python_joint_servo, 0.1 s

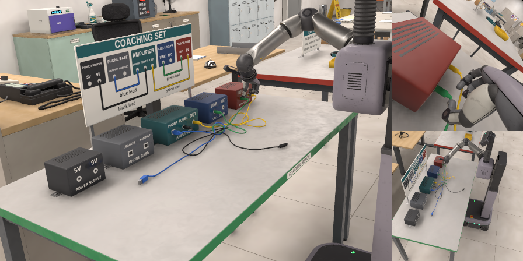R joints 120 18 41 91 94 83 -19, 547 -153 53, 26 -3 -97, -10 -99 0, 14, tips 14 21 91, 14 58 92, 5 37 62, -8 34 55. Torso joints 677. Base. Camera -310 1413 546, 55 -76 -34, -82 -57 -6
arm.servo_j([2.100, 0.308, 0.719, 1.581, 1.633, 1.457, -0.326])
arm.gripper.move(0.014)
arm.move_thumb(0.014, 0.021, 0.091)
arm.move_index(0.014, 0.058, 0.092)
arm.move_middle(0.005, 0.037, 0.062)
arm.move_ring(-0.008, 0.034, 0.055)
torso.move(0.677)
base.move(0.000, 0.000, 0.000)

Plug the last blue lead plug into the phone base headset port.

arm.servo_j([2.224, 0.367, 0.735, 1.823, 1.578, 1.430, -0.332])
arm.gripper.move(0.013)
arm.move_thumb(0.013, 0.021, 0.090)
arm.move_index(0.014, 0.058, 0.091)
arm.move_middle(0.005, 0.037, 0.063)
arm.move_ring(-0.008, 0.034, 0.056)
